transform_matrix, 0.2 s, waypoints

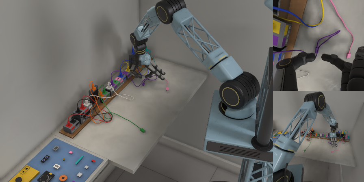R 627 -469 874, -11 4 -99, -99 -12 11, 17, tips 0 -21 157, 30 123 159, 0 19 160, -30 124 157. Base. Camera 122 1434 2290, 22 -76 -61, -96 -27 -2
matrix: 0.112 -0.987 -0.112 0.627 -0.992 -0.117 0.038 -0.469 -0.051 0.107 -0.993 0.874; gripper: 0.017; thumb: 0.000 -0.021 0.157; index: 0.030 0.123 0.159; middle: 0.000 0.019 0.160; ring: -0.030 0.124 0.157
base: 0.000 0.000 0.000

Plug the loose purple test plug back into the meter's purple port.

matrix: 0.057 -0.989 -0.134 0.622 -0.995 -0.067 0.071 -0.487 -0.079 0.129 -0.988 0.863; gripper: 0.027; thumb: 0.000 -0.026 0.158; index: 0.030 0.125 0.157; middle: 0.000 0.024 0.160
